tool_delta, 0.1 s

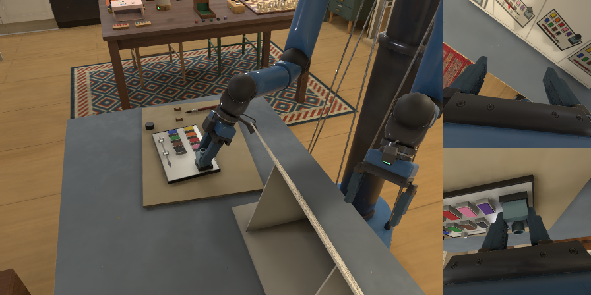R -58 628 770, -47 86 -17, 34 0 -94, 35. L 320 576 516, -30 87 -40, -67 11 74, 94. Base. Camera 1505, -1 62 79, 100 1 0

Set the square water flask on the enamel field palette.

R500500500500500500512 L500500500 B500500500
